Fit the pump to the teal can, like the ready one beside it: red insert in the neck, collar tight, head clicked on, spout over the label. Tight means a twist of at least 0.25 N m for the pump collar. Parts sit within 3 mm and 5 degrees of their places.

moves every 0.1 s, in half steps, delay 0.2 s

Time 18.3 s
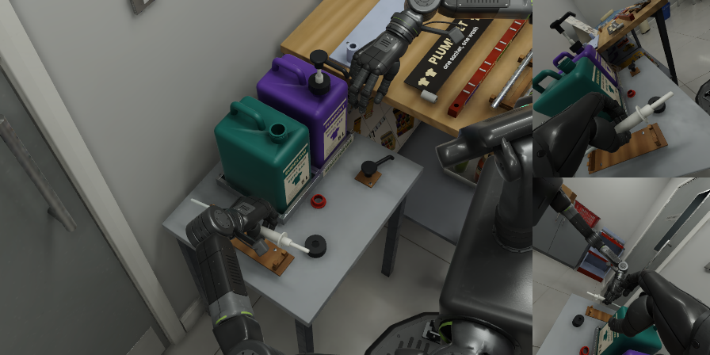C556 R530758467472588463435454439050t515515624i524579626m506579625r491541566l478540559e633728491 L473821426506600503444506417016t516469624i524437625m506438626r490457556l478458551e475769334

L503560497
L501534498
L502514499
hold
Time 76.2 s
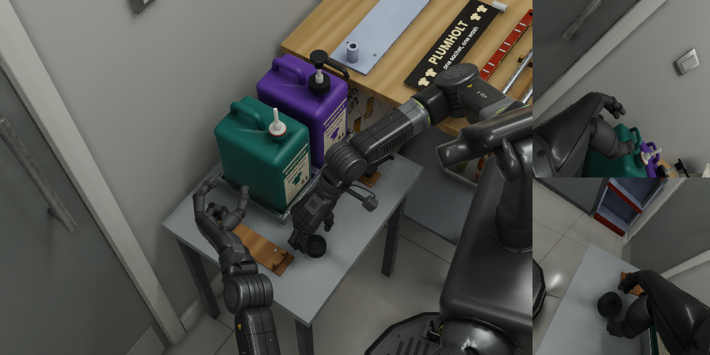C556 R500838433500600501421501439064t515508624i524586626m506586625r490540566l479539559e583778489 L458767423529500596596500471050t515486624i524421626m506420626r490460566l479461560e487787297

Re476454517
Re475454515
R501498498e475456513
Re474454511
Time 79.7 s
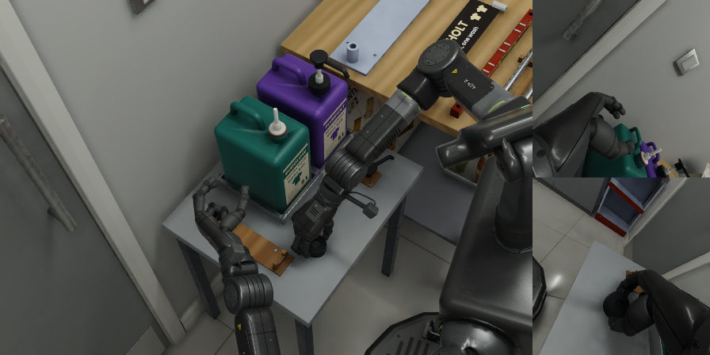C556 R500844431500600500421500438046t515516625i524577626m506576626r490540566l479539559e574766493 L458767423529500596596500471050t515486624i524421626m506420626r490460566l479461560e487787297

Rt501518497i499495499m500493498r500500497l500500497
R502494499t501518497i499492499m500492498r500500497
R502470499t501518497i499490499m500490498r500500497l501501497
R500442500r500500497
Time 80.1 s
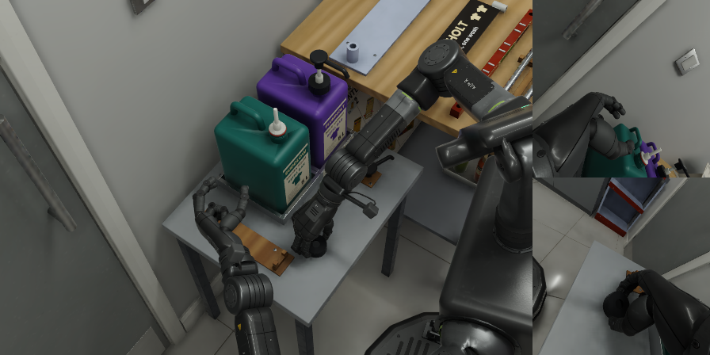C556 R500844431500600500421500438044t515518624i524577625m506576625r490540564l479539557e574766493 L458767423529500596596500471050t515486624i524421626m506420626r490460566l479461560e487787297

R499412502500494500500i499490498r500500497l501501498
R500396506500486500500r500500497l500500498
R499384511500478500500
R499382513500474500500r500501497l500500498
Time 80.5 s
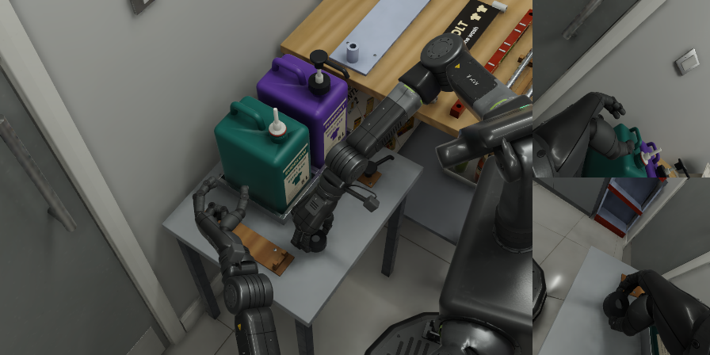C556 R500832432500600500423500437043t515517625i524576626m506575626r490540560l479540554e576759495 L458767423529500596596500471050t515486624i524421626m506420626r490460566l479461560e487787297

R497382513500474500500e501442510
R497382511500474500500e498446507
R497382511501474498500r499501499l500501499e497454505
R499382513499474498500e494458502
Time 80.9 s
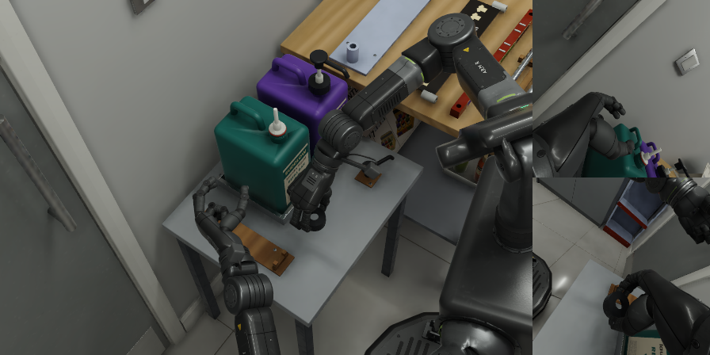C556 R499810434499600500434499425043t515517625i524575625m506575626r490541557l479540552e577747498 L458767423529500596596500471050t515486624i524421626m506420626r490460566l479461560e487788297

R499382513500474500500e492460500
R497384513500474500500r500502499l500501499e485460498
R497384511500474500500e480462495
R496384516499474498500e475462492 L501496498
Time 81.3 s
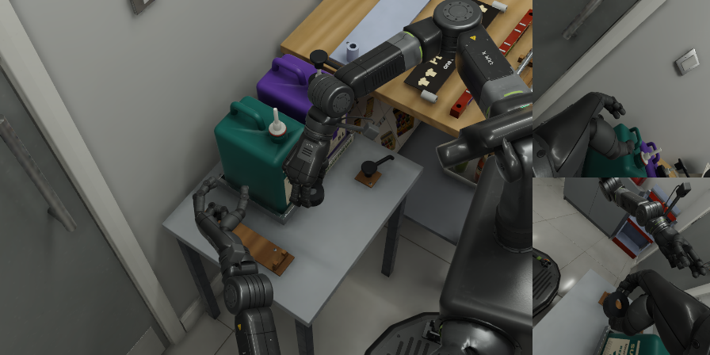C556 R499788437499600500448500415043t515517625i524575625m506575626r490542557l478541551e576740498 L458767423529500596596500471050t515486624i524421626m506420626r490460566l479461560e487788297

R492386525499474498500e470462490
R484392538502472499500e465464487
R472412558502472499500e460470484
R461432575500472500500
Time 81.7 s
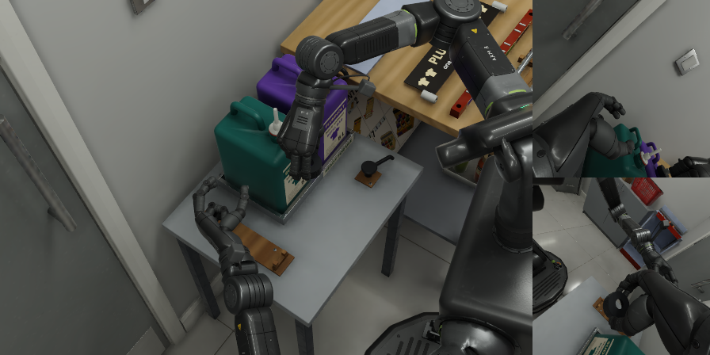C556 R498766441500600500464500407043t515517625i524575625m506575626r490543556l478542551e571732496 L458766423529500596596500471050t515486624i524421626m506420626r490460566l479461560e487787297

R452456590499476498500
R448472597500478500500
R448486597502480499500
R452496590502482501500
